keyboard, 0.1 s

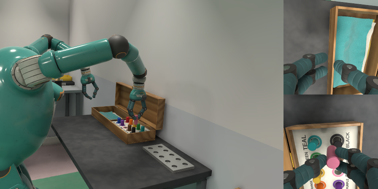R -4 376 1306, -1 100 1, -88 0 -48, 10, tips 0 -13 145, 12 15 146, -12 14 147. L -299 351 1616, 23 97 12, 85 -26 46, 8, tips 0 13 145, 12 -13 147, -12 -12 147. Base. Camera 508, 1 19 98, 100 -6 0

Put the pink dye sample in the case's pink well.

R> a10 w11 x10
